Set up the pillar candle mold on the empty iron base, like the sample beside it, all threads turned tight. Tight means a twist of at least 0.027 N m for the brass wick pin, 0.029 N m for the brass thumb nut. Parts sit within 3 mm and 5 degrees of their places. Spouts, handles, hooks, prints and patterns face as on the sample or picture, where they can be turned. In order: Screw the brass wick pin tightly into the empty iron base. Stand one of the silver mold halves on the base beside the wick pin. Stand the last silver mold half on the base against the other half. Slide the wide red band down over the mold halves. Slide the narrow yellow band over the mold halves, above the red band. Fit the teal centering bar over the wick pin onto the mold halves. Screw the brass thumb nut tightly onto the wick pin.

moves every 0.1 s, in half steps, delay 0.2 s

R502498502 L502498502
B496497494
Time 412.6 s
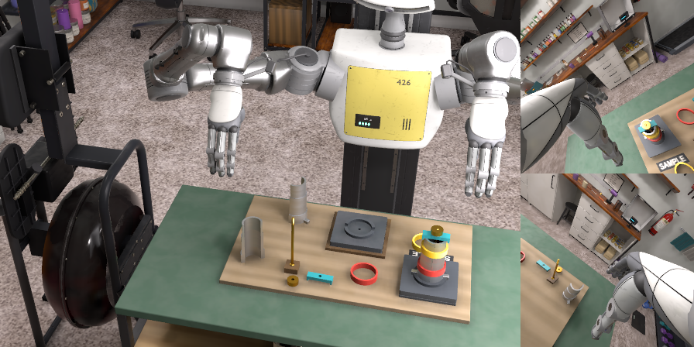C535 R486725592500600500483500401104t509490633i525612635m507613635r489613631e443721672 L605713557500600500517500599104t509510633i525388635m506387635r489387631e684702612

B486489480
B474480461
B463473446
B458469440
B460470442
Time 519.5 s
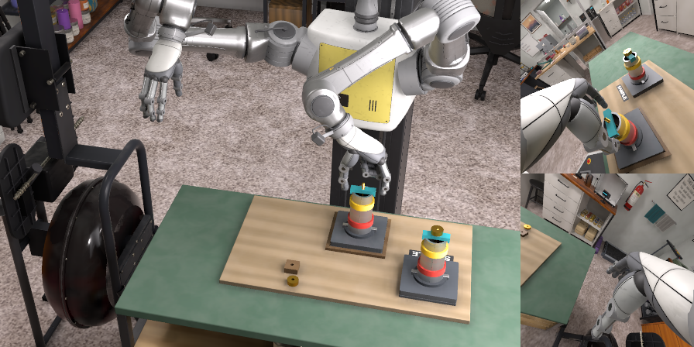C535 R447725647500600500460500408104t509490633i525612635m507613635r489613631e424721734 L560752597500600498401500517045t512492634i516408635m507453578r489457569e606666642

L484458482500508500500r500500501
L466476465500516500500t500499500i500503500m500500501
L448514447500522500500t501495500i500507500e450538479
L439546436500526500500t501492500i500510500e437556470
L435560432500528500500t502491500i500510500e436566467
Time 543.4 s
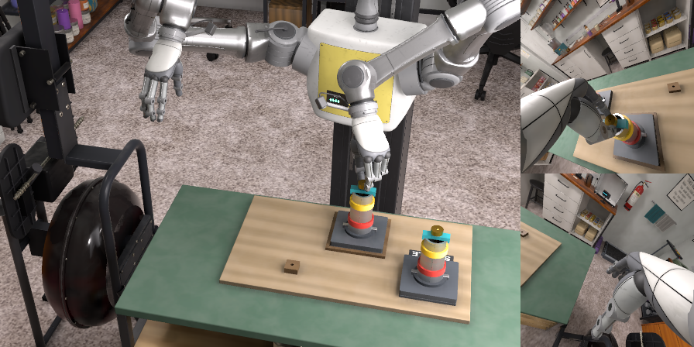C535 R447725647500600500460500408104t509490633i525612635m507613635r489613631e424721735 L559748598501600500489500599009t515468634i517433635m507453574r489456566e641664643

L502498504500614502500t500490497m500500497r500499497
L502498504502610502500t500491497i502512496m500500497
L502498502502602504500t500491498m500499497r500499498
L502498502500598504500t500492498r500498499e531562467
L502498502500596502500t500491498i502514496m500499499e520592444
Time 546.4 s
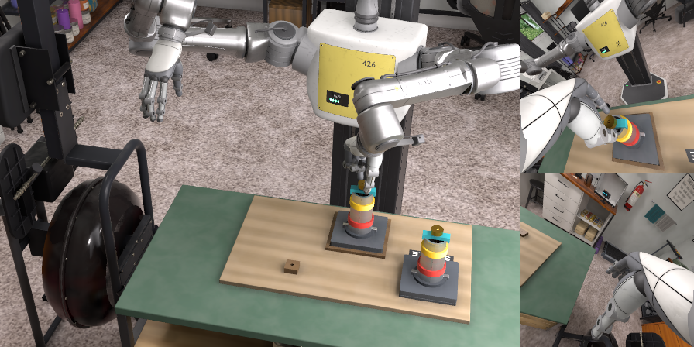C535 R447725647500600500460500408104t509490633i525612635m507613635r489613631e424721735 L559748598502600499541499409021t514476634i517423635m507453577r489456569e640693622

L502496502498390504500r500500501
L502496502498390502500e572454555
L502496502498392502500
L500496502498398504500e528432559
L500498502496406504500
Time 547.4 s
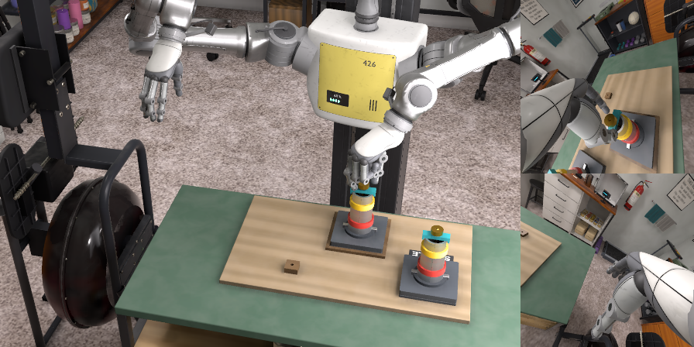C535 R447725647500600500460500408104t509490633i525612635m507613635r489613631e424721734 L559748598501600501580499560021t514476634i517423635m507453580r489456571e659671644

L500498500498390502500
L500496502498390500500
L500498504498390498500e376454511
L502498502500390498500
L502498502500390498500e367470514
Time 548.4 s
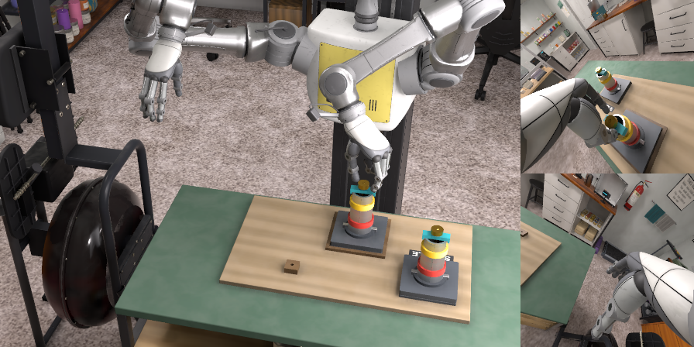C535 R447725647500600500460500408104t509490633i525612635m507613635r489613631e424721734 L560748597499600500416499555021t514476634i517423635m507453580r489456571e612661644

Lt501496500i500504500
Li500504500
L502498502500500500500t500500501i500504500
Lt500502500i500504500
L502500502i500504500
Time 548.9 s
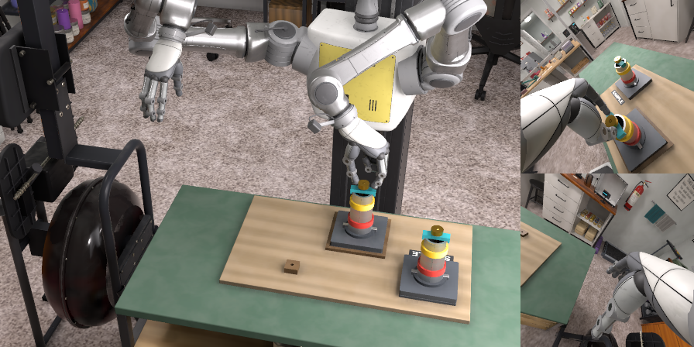C535 R447725647500600500460500408104t509490633i525612635m507613635r489613631e424721735 L560748598500600500407500537014t515471634i517429635m507453580r489456571e609662644

Li500504500
Li500502500
Lt500495499i500503499m500500499r500500499
Lt501490498i501507497m500500497r500500497
L502498500500528500500t501487497i502512496m500500496r500500497e510496503
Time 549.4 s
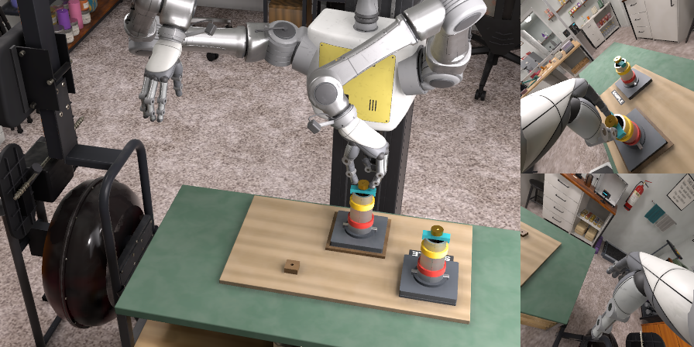C535 R447725647500600500460500408104t509490633i525612635m507613635r489613631e424721735 L560748598500600500407500537014t515473634i517432636m507453580r489456571e609662644

L502498500500570500500t500491498i501509497r500500497
L502498500500602500500t500491498m500500497r500500497
L502498500500612502500t500490498i501510497m500500497r500500497
L502498502500612502500t500490498i502511497m500500497r500500497e615516486
L502498502500612502500t500489498i502512497m500500497r500499497
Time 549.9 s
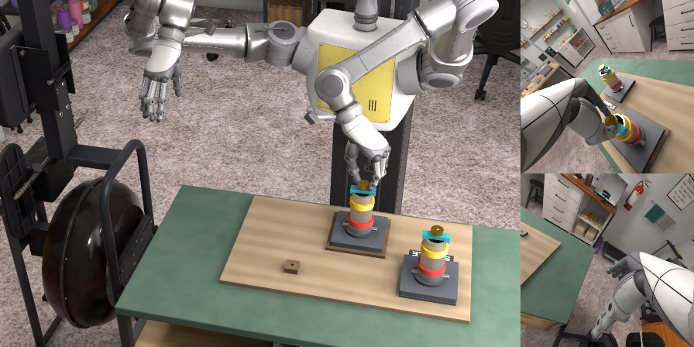C535 R447725647500600500460500408104t509490633i525612635m507613635r489613631e424721734 L560748598501600500438500578010t515469633i517433635m507453575r489456566e624661644

L500498502500612502500t500490498m500500497r500499497e623542485
L502500502500612504500t500490497i502513496m500500497r500499497
L502500504500614504500t500491497m500500497e605554489
L502500504500612502500t500491497i502512496m500499497r499499498
L502498504500608502500t500491498
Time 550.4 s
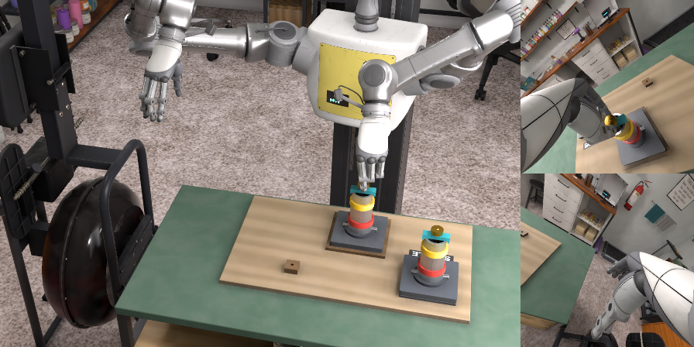C535 R447725646500600500460500408104t509490633i525612635m507613635r489613631e424721735 L559748598501600500532500595009t516468634i517432635m507453570r489455562e654671641

L500498502502602502500t500492498r500499499e539546484
L500498502502596502500t500492498i502514496e526568463
L500500504502596502500t500492498e516594444
L504500504502596502500t500491498e497600436
L504498504502602500500t500491498
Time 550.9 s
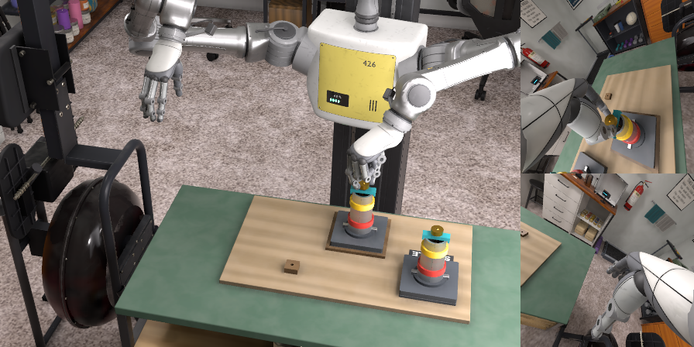C535 R447725647500600500460500408104t509490633i525612635m507613635r489613631e423721735 L559748598501600499595499531010t516468634i516432635m507452568r489454560e665686635

L503498506502610500500t500491498i502513496
L503498506502614500500t499492498
L504498504502614500500t499492498i502514496e402542448
L504498504502614498500t499491498
L504498504500614498500t500490498i503515496e384524466
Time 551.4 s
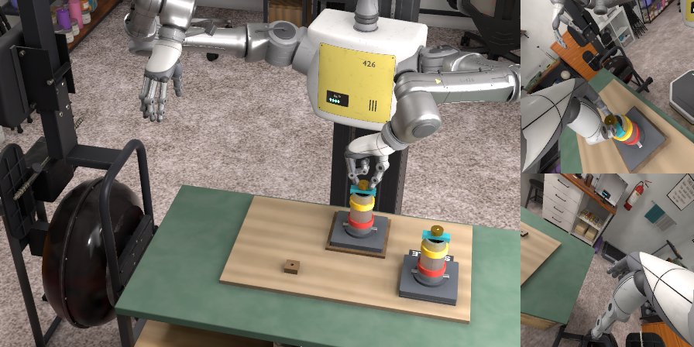C535 R447725646500600500460500408104t509490633i525612635m507613635r489613631e423721735 L559748598500600499581500441010t516468634i516432635m507452568r489454560e651702621

L504500504500614498500t500490497e383514476
L506500503500612498500t500489497i502513496e392506487
L506500501500608496500t500488497e400474505
L504500502498602496500t500488497i501511496e405420530
L506498501498572498500t500494499i501506499e427414536
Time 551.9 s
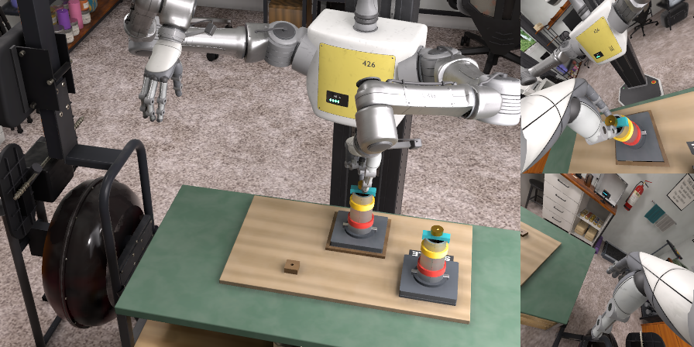C535 R447725647500600500460500408104t509490633i525612635m507613635r489613631e424721735 L559748598499600500493500400010t515470634i517434635m507452568r489454560e626704616

Lt500501500i501500500
Li501499500
L506500499500498500500i500499500
L504498500500494500500t500500499i500499500
L500498502500490500500t500501500i500498500
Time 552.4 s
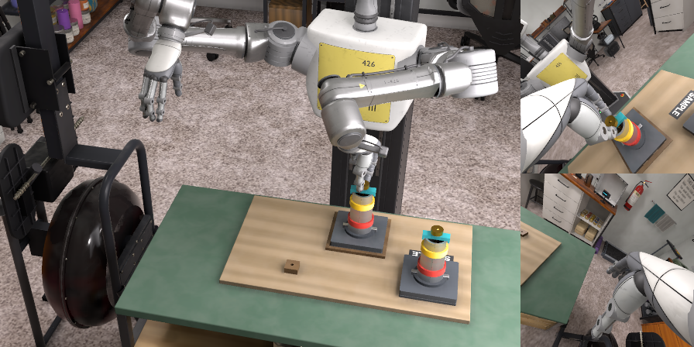C535 R447725646500600500460500408104t509490633i525612635m507613635r489613631e424721734 L560748598500600500454500411013t515471634i517433635m507452568r489454560e618692621

L500498504498464500500t499505500i500495500m500500501r500501501e508498499
L502498504498426500500t499506500i499492500m500501506r500502505
L504498502500400500500t499503500m500502508r500501507e557486506
L504500500500390502500m499501508r500500507e581498504
L502498500500388502500t500499500m499500506r500501506e604524497
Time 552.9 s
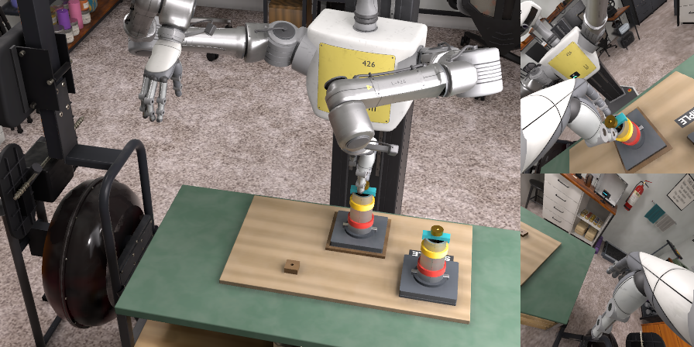C535 R446725647500600500460500408104t509490633i525612635m507613635r489613631e423721735 L559748598501600499488499401021t514476634i517426636m507453572r489455563e625690622

L504498502500388502500m500500502e618542498
L504496500500388504500m500500502r500501502
L502496500500388504500
L500496502498390504500m500499502r500500501
L500498504498390502500e566450555
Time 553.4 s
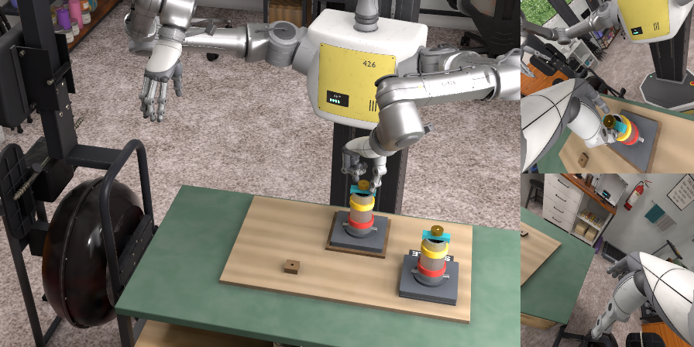C535 R447725646500600500460500408104t509490633i525612635m507613635r489613631e424721735 L560748598501600500576499435021t514476634i516423636m507454579r489456571e651692626

L502496502498394504500
L502496502498400504500e522430558
L500498502498406502500
L500496504498412502500
L500498504498414502500e483456528
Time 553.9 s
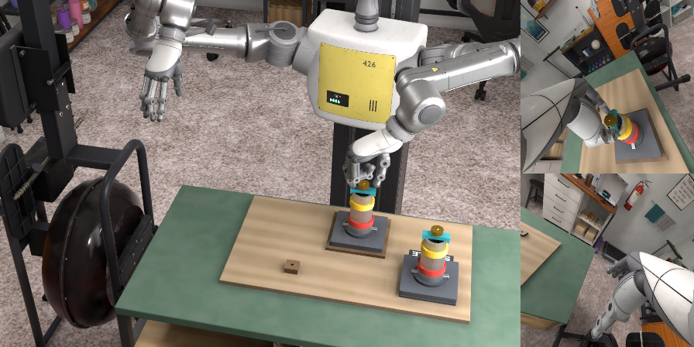C535 R447725647500600500460500408104t509490633i525612635m507613635r489613631e424721735 L560748598501600501597499523021t514476634i516423636m507453580r489456571e661677640

L502498504498408500500e482488502
L502500500498400500500
L500498500496392500500
L500496502496390500500e402454504
L500496502498390500500
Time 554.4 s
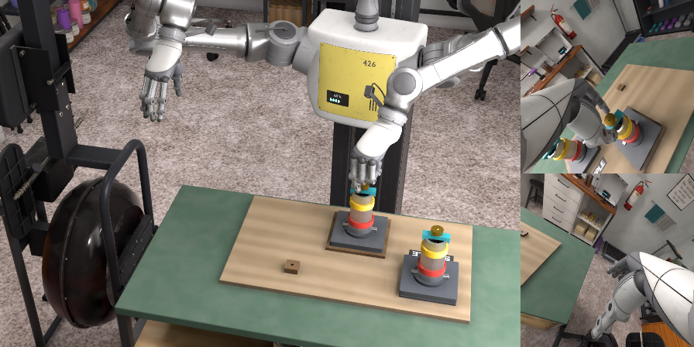C535 R447725646500600500460500408104t509490633i525612635m507613635r489613631e424721734 L560748598500600501549499587021t514476634i516423636m507453580r489456571e653669643

L502498502500390498500e371456516
L502498502500390498500
L502498504500390498500
L502498504500390498500e374494509
L502500504500390496500
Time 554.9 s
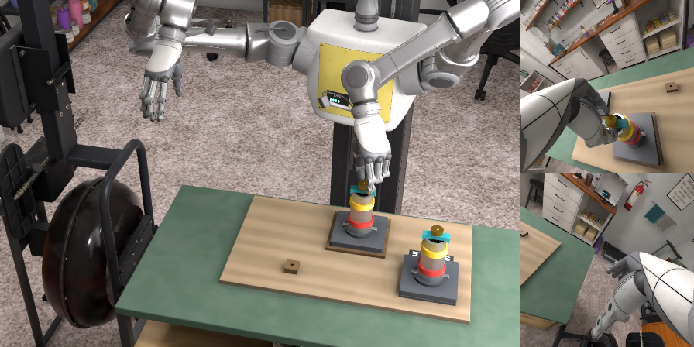C535 R447725647500600500460500408104t509490633i525612635m507613635r489613631e424721734 L560748597499600500454499589021t514476634i516423636m507453580r489456571e624659646

L500498504500414496500t501497500i500504500
L500500504502450498500t501496500i500505500
L504500504502480500500t501496500i500505500
Lt501496500i500505500
Li500505500
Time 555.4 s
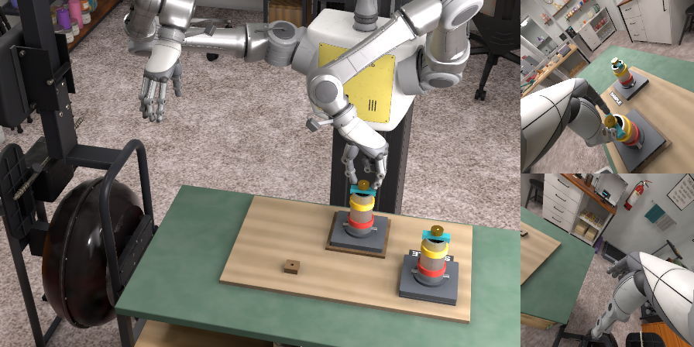C535 R446725646500600500460500408104t509490633i525612635m507613635r489613631e424721734 L559748598500600500407500537016t515472634i517427636m507453580r489456571e607660647

Lt500501500i500506500
Li501506500
L502500500500508500500t500498500i500503499
L502500500500544500500t501492499i501507498m500500498r500500498
L502498500500584500500t501489498i501510497m500500496r500500497e566490501
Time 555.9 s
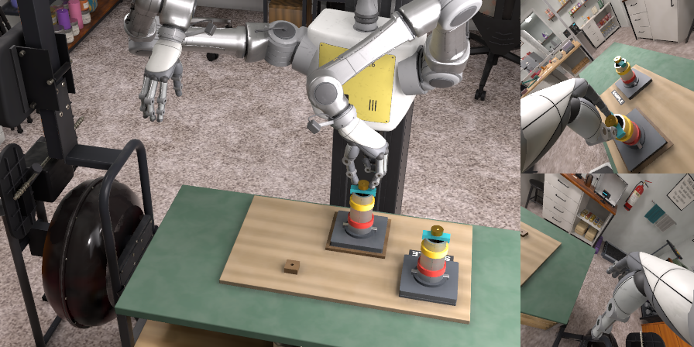C535 R447725647500600500460500408104t509490633i525612635m507613635r489613631e424721735 L560748598500600500407500537013t515472634i517433636m507453580r489456571e607660647

L504498502500608502500t501490498i502511497r500500497
L502498502500612502500t501490497i502511496m500500497r500500497
L502498502500614502500t501488497i502512496m500500497r500500497e619518483
L500498502500612502500t501489497m500500497r500500497
L500498504500612502500t501489497m500500497r500500497
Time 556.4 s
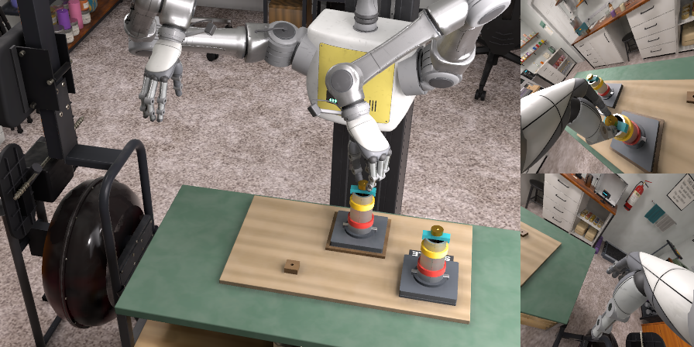C535 R447725647500600500460500408104t509490633i525612635m507613635r489613631e424721734 L560748597501600500462500592010t515469634i517434635m507452576r489456567e631660645

L502498504500612502500t501489497m500500497r500499497e617554482
L502498504500614504500t500490498m500500497r500499497
L502498504502612504500t500490498m500500497r500499497e578544494
L502496504502606502500t500491498m500500497r500499498e553542488
L502498502500598502500t500491498m500499497r500499499e539564468
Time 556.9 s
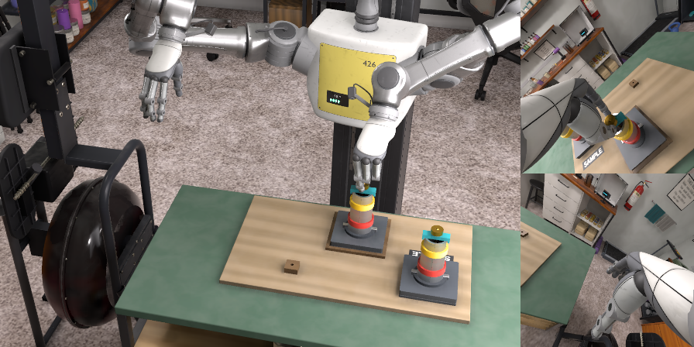C535 R447725646500600500460500408104t509490633i525612635m507613635r489613631e423721735 L559748598501600500557499582009t516468634i517433636m507452571r489455562e658672643

L502498502500596502500t500492498r500498499e531592447
L504498502502596502500t500491497i503515495e513602436
L504498504502600502500t499491497
L502498504502606500500t500491498i502513496
L503498506502612500500t499491498
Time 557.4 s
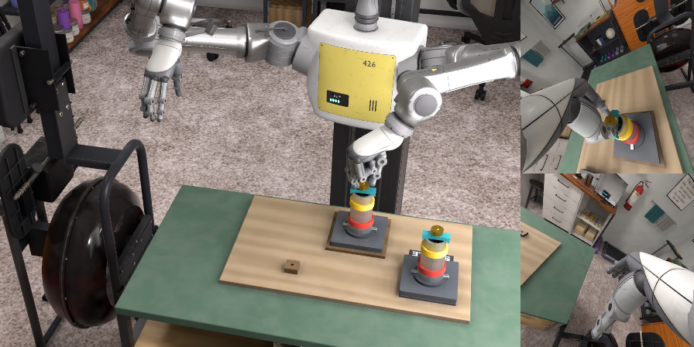C535 R447725646500600500460500408104t509490633i525612635m507613635r489613631e423721735 L559748598501600499600499508010t516468634i517432636m507451568r489453560e664691632

L502498504504614500500t499491498i501514496e410550443
L504498504502614500500t500491497i502515495
L504498504500614498500t499491497e389530459
L504498504500612498500t499490497
L504498504500612496500t499490498i502514496e385512480
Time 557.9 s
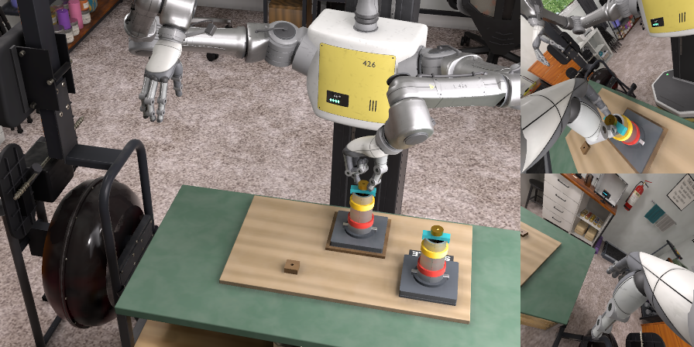C535 R447725646500600500460500408104t509490633i525612635m507613635r489613631e423721735 L559748598499600500561500421010t515468634i517433636m507451567r489453560e644703619

L506498501500610496500t500489497i502513496e392502491
L504498502500606496500t500489497e399458513
L504498502500594498500t500491498i502509497e411418534
L506496501498558498500t500497499i500503499e441428532
L506496501498520498500t500501500i499500500
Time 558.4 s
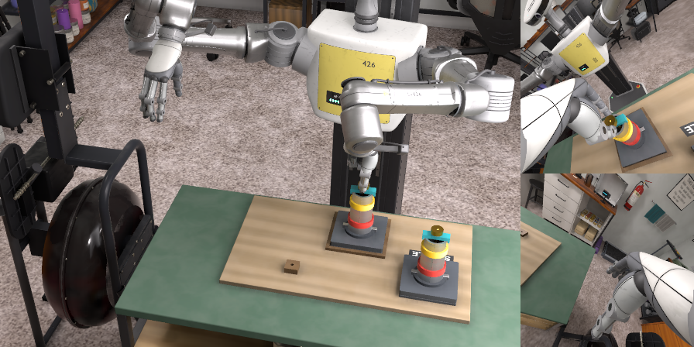C535 R447725646500600500460500408104t509490633i525612635m507613635r489613631e424721735 L559748598499600501469500405010t515469634i517434635m507451567r489453560e620696619

L506498499500500500500i499499500
L504498500500494500500t500500499i500499500
L502498502500492500500t500501500i500499500
L500498504500484500500t500503500i500497500
L502498502498450500500t499506500i500492500m500501503r500502503
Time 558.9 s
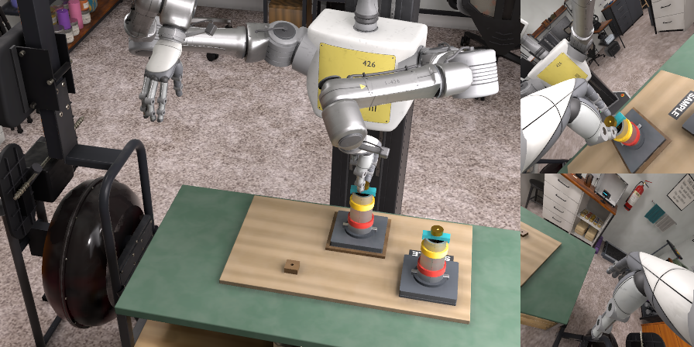C535 R447725646500600500460500408104t509490633i525612635m507613635r489613631e424721735 L560748598500600500456500410013t515471634i516432636m507451567r489453560e618692621

L502500502498414500500t499504500m500501505r500503507e545490503
L504500502500394502500m500502508r500503507
L504498502500388502500t500499500m499501508r500501506e593508500
L504498502500388502500m499500506r500500504e612536494
L502498500500390502500r500500503e613536502
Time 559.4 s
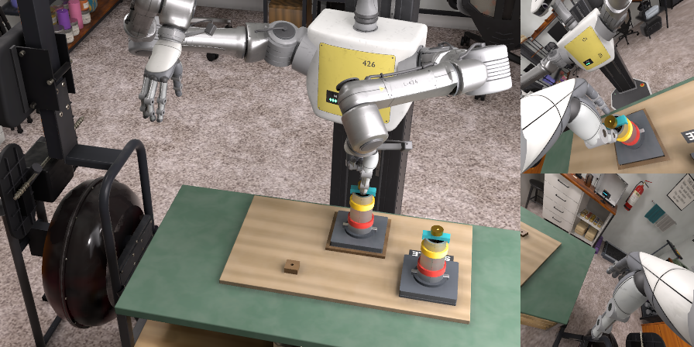C535 R447725647500600500460500408104t509490633i525612635m507613635r489613631e423721735 L559748598501600499516499401021t514476634i517424636m507453575r489456567e632690622

L502496500500390504500m500500502
L502496502500388504500
L502496502498388504500e580458552
L502498502498390502500
L500496502498396502500e534434559
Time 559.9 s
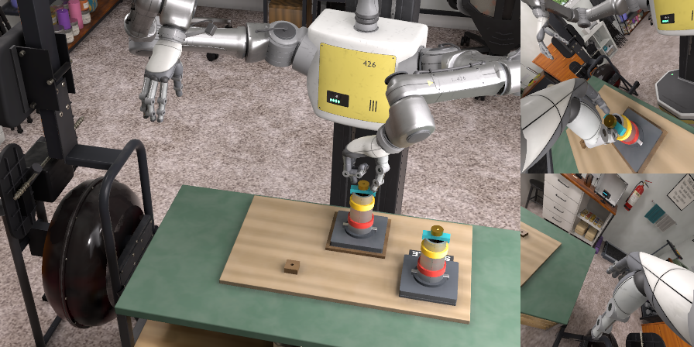C535 R447725646500600500460500408104t509490633i525612635m507613635r489613631e423721735 L559748598502600500591499459020t514475634i517423636m507454579r489456571e657689629

L500498502498404502500
L500496502496410504500e490420557
L500498504496412502500e481434544
L501498506498414502500e486474516
L502500502498406500500e477494494
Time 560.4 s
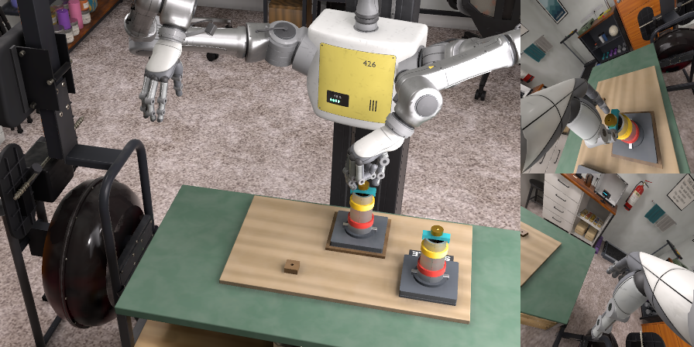C535 R447725646500600500460500408104t509490633i525612635m507613635r489613631e424721734 L559748598501600501590499543020t514475634i517423636m507454579r489456571e660672643

L502498498498396500500
L500498500498390500500
L498496504498390500500e394452507
L500496504498390498500
L502498502498390498500e369458518
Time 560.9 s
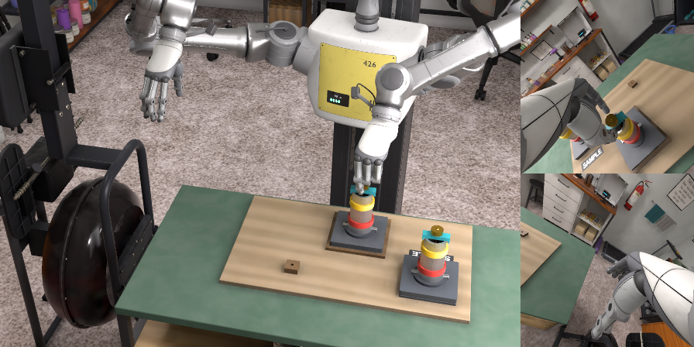C535 R447725646500600500460500408104t509490633i525612635m507613635r489613631e424721734 L560748597500600501523499597020t514475634i517423636m507454579r489456571e646665644

L504500502500390498500
L504498502500390498500
L502498504500390496500e376498507
L502500504502396496500i500502500
L501500506502428498500t501496501i500505500
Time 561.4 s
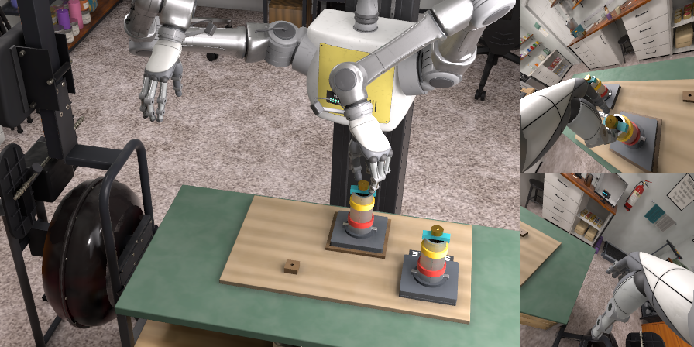C535 R447725647500600500460500408104t509490633i525612635m507613635r489613631e424721734 L560748597499600500432499573020t514475634i517423636m507454579r489456571e616659647

L502500504502464500500i500505500
L504498504500486500500t501496500i500506500
Lt501494500i500506500
Li500506500
Lt500500499i500506500
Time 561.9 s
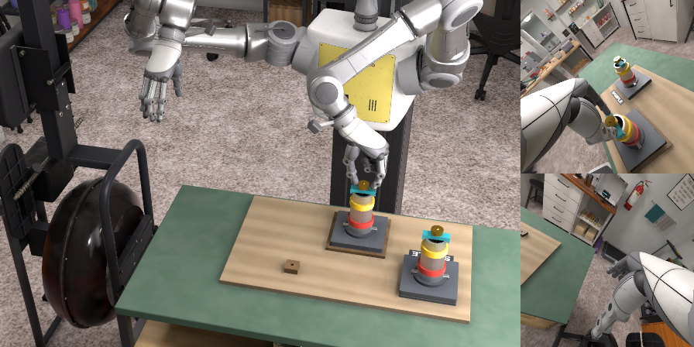C535 R447725647500600500460500408104t509490633i525612635m507613635r489613631e424721734 L560748598499600500407500536013t515471634i517430636m507454580r489456571e607660647

L502500500500508500500t500496499i500505499
L504500500500546500500t501489497i502511496m500500498r500500498
L502500500500586500500t501486496i502513495m500500496r500500497e564490501
L504498502500608500500t501489497i502510496r500500497
L502498502500612500500t501487497i502512496m500500497r500500497
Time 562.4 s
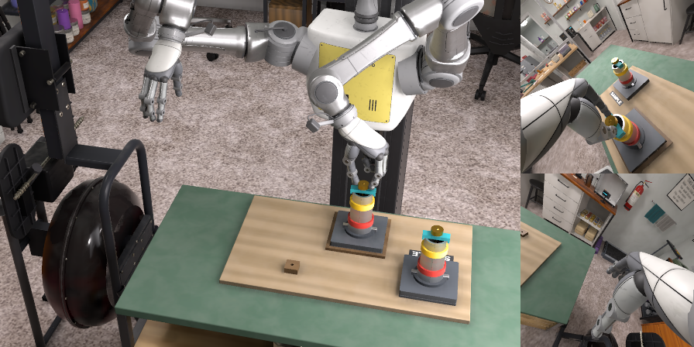C535 R447725646500600500460500408104t509490633i525612635m507613635r489613631e424721734 L560748598500600500416500555010t515469634i517433636m507453579r489456570e614659647

L502498502500612502500t501486497i502514496m500500497r500500497e621520481
L502498502500612502500t501484496i502516495m500500497r500500497
L502498502500612502500t501483495i502517494m500500497r500499497e625546481
L502498502500614502500t501484495i503518494m500500497r500499497
L502498502502614502500t501484495m500500497r500499497e601554487
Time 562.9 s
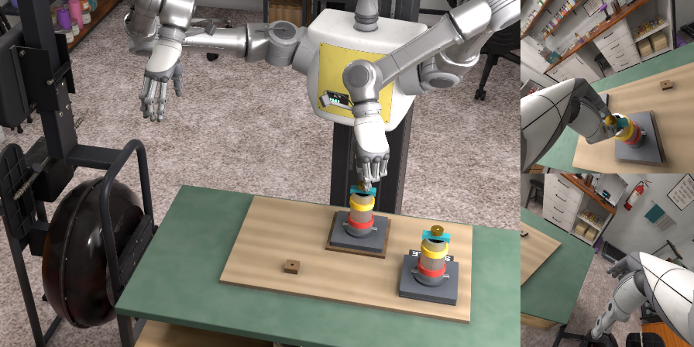C535 R447725647500600500460500408104t509490633i525612635m507613635r489613631e424721735 L559748598501600500501500600008t516468634i517433636m507453573r489456565e644664644

L502498502502612504500t501485495m500500497
L502498502502604504500t501485496m500499498r500499498
L502498502500598504500t500485496m500499498e539562470
L502500502500594502500t500485496m500499499r500498499e529590447
L502500502502596500500t501485495m500499499e513602436
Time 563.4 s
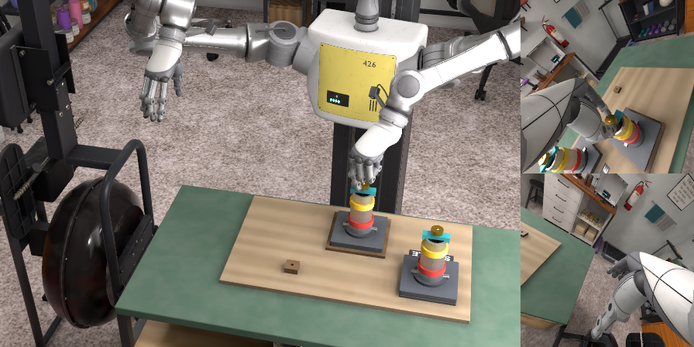C535 R447725646500600500460500408104t509490633i525612635m507613635r489613631e424721735 L559748598501600500583499555009t516467634i517432636m507452569r489455561e662677640

L502498504502600500500t501485495
L502498504502606500500t501485495
L503498506502612500500t500486496
L503498506502614500500t500486496e412550443
L502498504502614500500t501486496i503519493
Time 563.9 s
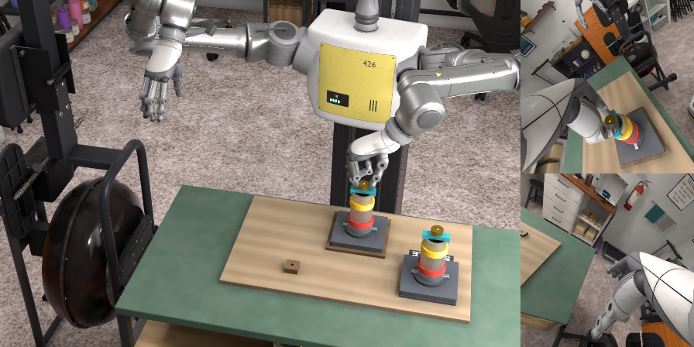C535 R447725646500600500460500408104t509490633i525612635m507613635r489613631e423721735 L559748598500600499595499470009t516467634i517432636m507451568r489453560e658697626

L502498504502614498500t501485496e387532458
L504498504500614498500t501485496
L504498502500614498500t501485496e385510480
L504500502500612498500t501484495e392500491
L500500502498606496500t501484495e397460511
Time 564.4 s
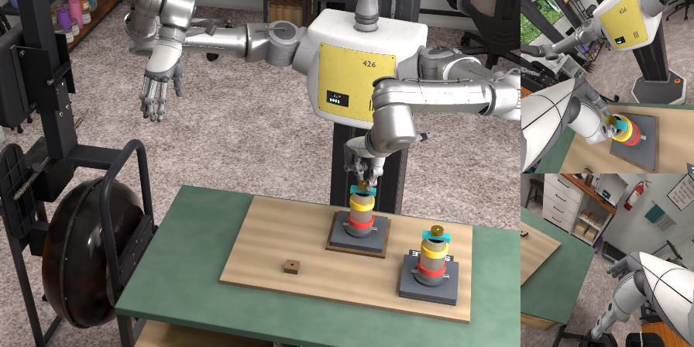C535 R447725646500600500460500408104t509490633i525612635m507613635r489613631e423721735 L560748598498600500526500403009t516468634i517433635m507451568r489453560e634705616

L500498502498596496500t500487497i502513496e407418536
L502496504498558496500t500496499i500504499e437428533
Lt500499500i500499500
L504498502496502498500t500499500
L506500499496496498500t500499500i500499500
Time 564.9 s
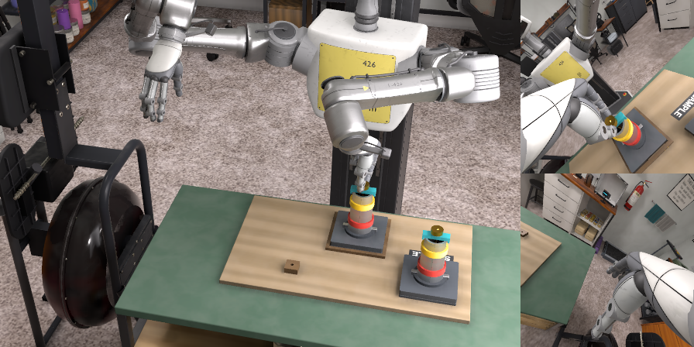C535 R447725647500600500460500408104t509490633i525612635m507613635r489613631e424721735 L560748598499600501454501411012t515471634i517433635m507451568r489453560e618693621

L504498502498492498500t500499499i500499500
L502498502498484500500t500501499i500497500
L502500502498448500500t499505499i500492500m500501503r500502503e518494502
L504500502498410500500t499505500m500501505r500503507
L504500500500388500500t500503500m500500506r500503507
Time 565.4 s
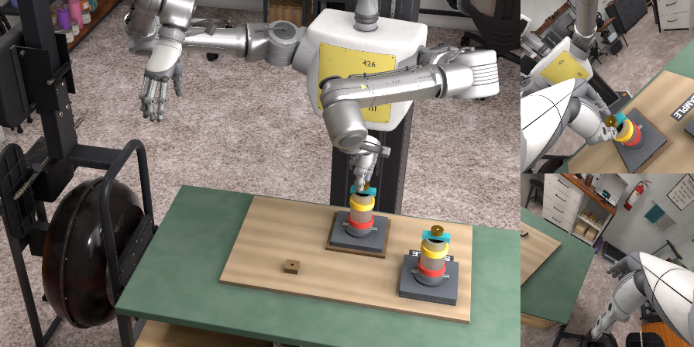C535 R447725647500600500460500408104t509490633i525612635m507613635r489613631e423721735 L559748598500600500462500407016t515473634i517430635m507451568r489453560e620692621

L504500500500390502500t500497500i499502500m500501510r500501508e592516496
L504500500500424502500t501494500i500505500e576528494
L504498500500460502500i500505500r500500503
Lt501496500i500505500
L500498502500496502500t500497500i500505500
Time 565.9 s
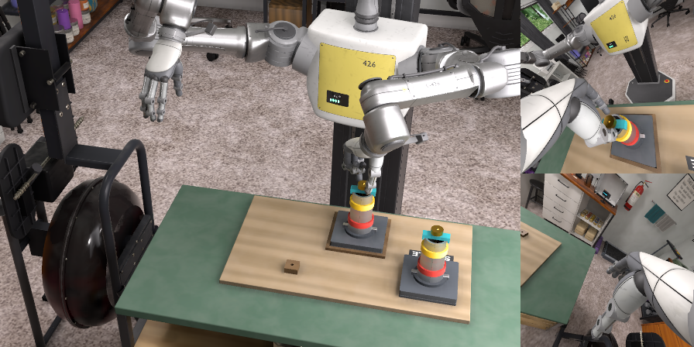C535 R447725647500600500460500408104t509490633i525612635m507613635r489613631e424721735 L560749598501600500540499408015t515472634i516427636m507453580r489456571e637693622

Lt500497500i500505500
Lt500501500i501506500
Lt500497499i500504499
Lt501490497i502510496m500500497r500500498
L502500502500518500500t502481495i503518493r500500497
